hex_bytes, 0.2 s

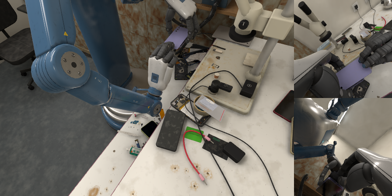R 52 537 669, 53 -14 84, -11 -99 -9, 0, tips 21 56 176, 33 75 177, 9 73 177, -14 60 80, -31 59 73. L 108 541 756, 0 100 0, -84 0 55, 70, tips 21 -20 177, 33 -112 178, 9 -111 178, -14 -61 79, -31 -60 72. Camera 797, -7 80 59, 100 9 0

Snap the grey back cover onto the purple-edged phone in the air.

7FD7CB83F800800800FFF800800800800800800800800800800800800800800800800800800800800800990800800800800800800800800800800800800800800800
